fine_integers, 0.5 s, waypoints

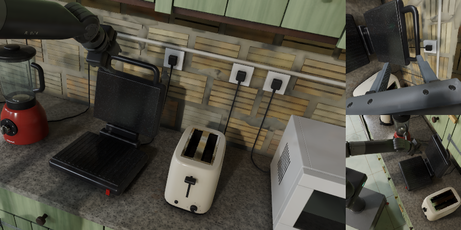R 593 370 1244, 56 54 -62, 40 48 78, 60. Camera 341 -399 1538, 47 72 -50, 87 -47 14
59327,37034,124363,9068,23731,11093,5967

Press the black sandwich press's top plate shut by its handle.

63588,45060,123160,10174,21759,12686,5567
